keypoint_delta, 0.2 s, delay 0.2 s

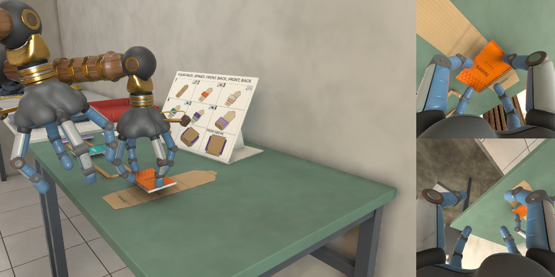R -265 243 646, 24 97 7, 75 -23 61, 118, tips 0 -69 179, 68 0 179, 0 68 179, -68 0 179. L -165 333 842, 0 100 0, 60 0 -80, 106, tips 0 64 179, 50 0 177, -3 -62 179, -42 0 175. Base. Camera 1184, 0 27 96, 100 1 0

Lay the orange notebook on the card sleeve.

R500500501496500496503499502t500500500i500500500m500500500r500500500 L500501502492499512510499489t500486497i492500497m503521495r501500500 B500500500
